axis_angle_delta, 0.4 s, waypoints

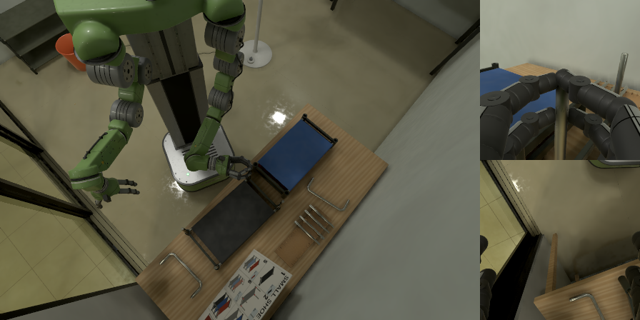R 368 -388 239, 0 0 -100, 0 100 0, 126, tips 18 -74 147, 18 74 147, -18 74 147, -18 -74 147. L 448 155 167, 52 85 1, 85 -52 1, 0, tips 22 2 145, 18 -8 146, -18 -9 146, -18 13 146. Base. Camera 767 -64 1303, -31 16 -94, 39 92 3

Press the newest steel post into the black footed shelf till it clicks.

right position: 0.3 0.1 0.0; rotation: -0.52 0.85 -0.01 0.2
left position: 0.1 0.0 1.1; rotation: 0.18 0.93 0.33 0.9; thumb: -0.4 -1.6 -0.9; index: 0.0 2.6 -1.5; middle: 0.0 2.3 -1.3; ring: 0.0 -2.5 -1.3
base: 0.0 0.0 0.0
